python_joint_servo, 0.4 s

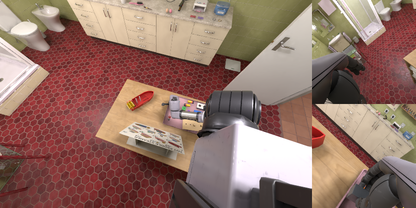R joints -30 21 87 -23 -58 102, 209 -505 68, 0 0 -100, 19 -98 0, 18, tips 14 31 124, 22 63 125, 5 64 125, -12 41 58, -27 37 53. L joints 55 94 140 -73 98 -129, 242 294 698, 0 0 -100, -100 0 0, 96, tips 15 12 123, 26 -105 124, 5 -106 125, -16 -106 122, -40 -102 103. Torso joints 789. Base. Head -69 65. Camera 181 -56 980, 15 -39 -91, -94 -35 0
right.servo_j([-0.517, 0.359, 1.516, -0.401, -1.005, 1.788])
right.gripper.move(0.018)
right.move_thumb(0.014, 0.031, 0.124)
right.move_index(0.022, 0.063, 0.125)
right.move_middle(0.005, 0.064, 0.125)
right.move_ring(-0.012, 0.041, 0.058)
right.move_little(-0.027, 0.037, 0.053)
left.servo_j([0.959, 1.649, 2.450, -1.280, 1.711, -2.255])
left.gripper.move(0.096)
left.move_thumb(0.015, 0.012, 0.123)
left.move_index(0.026, -0.105, 0.124)
left.move_middle(0.005, -0.106, 0.125)
left.move_ring(-0.016, -0.106, 0.122)
left.move_little(-0.040, -0.102, 0.103)
torso.move(0.789)
base.move(0.000, 0.000, 0.000)
head.move(-1.209, 1.140)

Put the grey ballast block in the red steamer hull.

right.servo_j([-0.305, 0.364, 1.455, -0.317, -0.896, 1.355])
right.gripper.move(0.003)
right.move_thumb(0.020, 0.068, 0.106)
right.move_index(0.020, 0.042, 0.117)
right.move_middle(0.005, 0.045, 0.116)
right.move_ring(-0.012, 0.042, 0.056)
right.move_little(-0.027, 0.038, 0.052)
head.move(-1.207, 1.140)
